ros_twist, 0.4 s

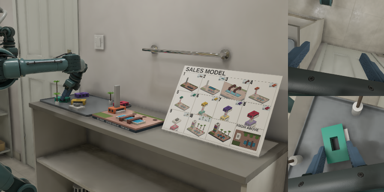R 496 -31 831, -25 43 -87, 86 50 0, 45. L 324 262 985, 0 0 -100, 0 100 0, 110. Base. Camera -482 -1540 1216, 72 66 -21, 68 -74 2

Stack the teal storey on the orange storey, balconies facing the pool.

right_twist: {linear: {x: 0.002, y: -0.005, z: 0.062}, angular: {x: 0.00, y: 0.00, z: -0.04}}
right_gripper: {position: 0.036}
left_twist: {linear: {x: 0.000, y: 0.000, z: 0.000}, angular: {x: 0.00, y: 0.00, z: 0.00}}
left_gripper: {position: 0.110}
cmd_vel: {linear: {x: 0.000, y: 0.000}, angular: {z: 0.000}}
